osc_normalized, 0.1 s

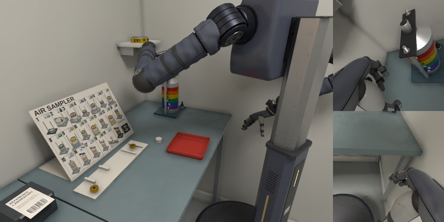R 150 -201 -13, -7 37 -93, 100 -3 -8, 96, tips 15 -12 123, 21 106 124, 4 106 125, -13 107 122, -28 104 102. L 589 164 235, 0 1 -100, -84 54 1, 40, tips 18 -13 122, 16 -85 124, 5 -51 103, -10 -40 66, -21 -39 60. Camera -404 827 572, 73 -56 -40, -61 -79 -1

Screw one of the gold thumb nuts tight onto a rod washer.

[0.000, 0.000, 0.000, 0.000, 0.000, 0.000, -1.00, 0.000, 0.000, 0.000, 0.000, 0.000, 0.000, 0.000, 0.000, 0.000, 0.000, 0.000, 0.000, 0.000, 0.000, 0.000, 0.000, 0.000, 0.000, 0.000, 0.000, 0.000, -1.00, -0.001, 0.010, -0.003, 0.009, 0.001, 0.002, 0.007, -0.037, -0.001, 0.000, 0.000, 0.000, 0.000, 0.000, 0.000]
